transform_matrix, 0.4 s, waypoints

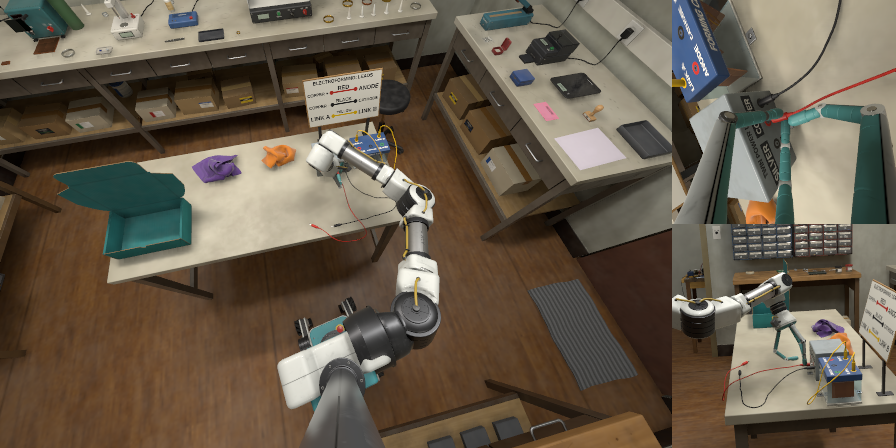R 704 -293 870, 29 -38 -88, -34 82 -46, 9, tips 0 -8 199, 12 7 167, -9 8 201. Base. Camera 86 -30 1820, 37 -15 -92, -38 -93 0
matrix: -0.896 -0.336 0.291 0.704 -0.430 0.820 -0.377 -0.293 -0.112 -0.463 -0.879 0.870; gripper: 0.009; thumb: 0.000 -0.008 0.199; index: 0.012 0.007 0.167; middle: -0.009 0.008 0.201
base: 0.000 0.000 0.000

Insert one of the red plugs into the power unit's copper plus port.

matrix: -0.895 -0.343 0.284 0.707 -0.433 0.821 -0.373 -0.293 -0.106 -0.457 -0.883 0.871; gripper: 0.000; thumb: 0.000 0.002 0.195; middle: 0.004 -0.008 0.194
